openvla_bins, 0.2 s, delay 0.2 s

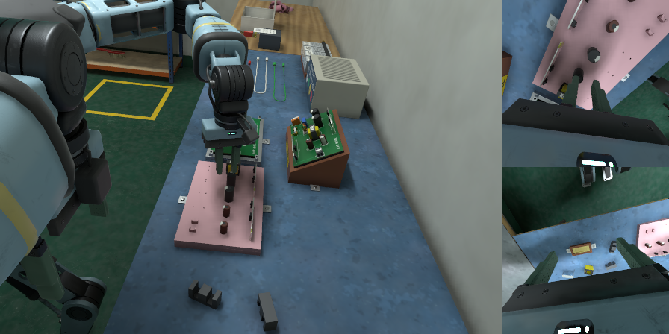R -198 87 402, -9 81 59, 5 -58 81, 110. L -56 1 818, -9 80 59, -95 11 -30, 24. Base. Camera 545, 9 -80 -59

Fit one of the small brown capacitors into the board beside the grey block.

128 128 128 128 128 128 255 130 147 109 125 148 143 56 128 128 128
